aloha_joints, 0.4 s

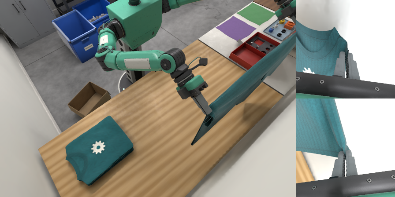R joints 114 27 -86 47 -107 59 -68, 907 -312 1346, 87 -1 -50, 50 1 87, 4. L joints 117 28 -93 46 81 -56 -69, 906 323 1347, 87 -1 -50, 50 0 87, 4. Torso joints 582. Base. Camera 1015 -615 1900, -43 28 -86, 63 77 -7
[2.040, 0.493, -1.622, 0.810, 1.410, -0.975, -1.197, 0.04, 1.990, 0.478, -1.498, 0.821, -1.861, 1.029, -1.179, 0.04, 0.582, 0.000, 0.000, 0.000]

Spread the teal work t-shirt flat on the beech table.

[2.061, 0.560, -1.642, 0.950, 1.405, -1.048, -1.124, 0.02, 1.996, 0.553, -1.507, 0.970, -1.859, 1.102, -1.108, 0.03, 0.583, 0.000, 0.000, 0.000]
